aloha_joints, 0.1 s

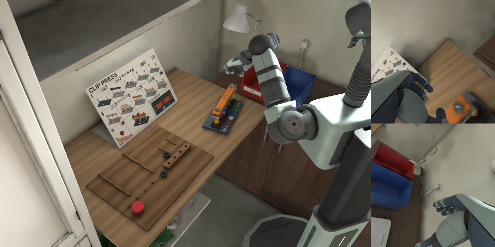R joints 171 67 44 117 79 -12 -45, 428 -350 317, 0 0 -100, 100 0 0, 81, tips 13 -10 103, 18 89 104, 3 90 105, -11 90 102. L joints 126 2 41 79 69 -11 24, 598 161 183, 0 0 -100, -69 -72 0, 21, tips 13 -16 91, 14 -62 92, 5 -36 62, -8 -34 55. Torso joints 754. Base. Camera -574 757 1091, 70 -21 -69, -30 -95 0
[2.199, 0.035, 0.722, 1.371, 1.207, -0.189, 0.417, 0.26, 0.013, -0.016, 0.091, 0.014, -0.062, 0.092, 0.005, -0.036, 0.062, -0.008, -0.034, 0.055, 2.984, 1.173, 0.774, 2.049, 1.383, -0.208, -0.790, 1.00, 0.013, -0.010, 0.103, 0.018, 0.089, 0.104, 0.003, 0.090, 0.105, -0.011, 0.090, 0.102, 0.754, 0.000, 0.000, 0.000]

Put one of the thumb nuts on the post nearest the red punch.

[2.199, 0.034, 0.722, 1.370, 1.207, -0.189, 0.417, 0.48, 0.015, -0.003, 0.103, 0.015, -0.079, 0.104, 0.004, -0.047, 0.089, -0.008, -0.034, 0.055, 2.984, 1.173, 0.774, 2.049, 1.383, -0.208, -0.790, 1.00, 0.013, -0.010, 0.103, 0.018, 0.089, 0.104, 0.003, 0.090, 0.105, -0.011, 0.090, 0.102, 0.754, 0.000, 0.000, 0.000]
